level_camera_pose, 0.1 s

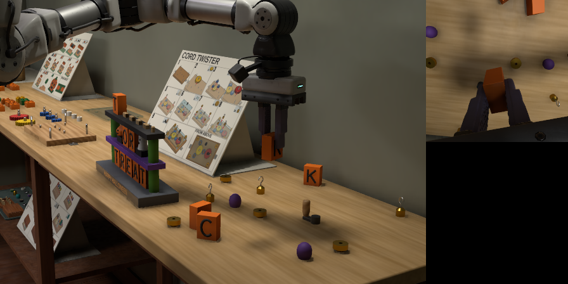R 111 268 1139, 1 100 0, -77 1 63, 21. Base. Camera 434, 0 23 97, 100 0 0
R528567535501600500423501563021 B500500500

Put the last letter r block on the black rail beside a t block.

R518564544500600500444500583000
